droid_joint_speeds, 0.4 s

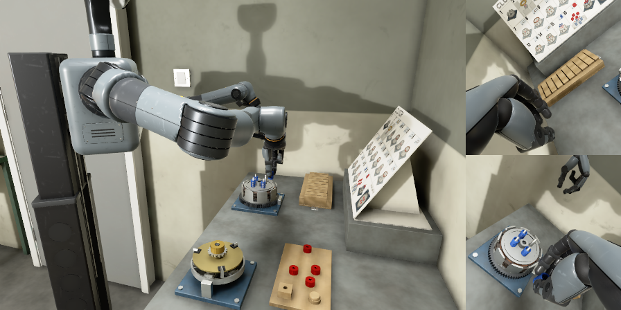R joints 53 64 -64 119 75 -48 2, 525 -71 170, -1 0 -100, 44 90 -1, 7, tips 17 37 123, 25 59 124, 6 62 124, -14 43 57. L joints 29 54 -23 104 60 -68 4, 625 254 204, 0 1 -100, -86 51 0, 13, tips 17 -32 124, 25 -62 124, 6 -61 124, -13 -40 66. Torso joints 713. Base. Camera 194 -963 524, 22 93 -30, 97 -23 -1

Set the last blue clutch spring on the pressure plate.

[0.41, -0.96, -0.04, -0.97, 0.71, -0.40, -1.30, 1.00, 0.000, 0.000, 0.000, 0.000, 0.000, 0.000, 0.000, 0.000, 0.000, 0.000, 0.000, 0.000, 0.00, 0.00, 0.00, 0.01, 0.00, 0.00, 0.00, 0.87, 0.000, 0.000, 0.000, 0.000, 0.000, 0.000, 0.000, 0.000, 0.000, 0.000, 0.000, 0.000, 0.000, 0.000, 0.000, 0.000]
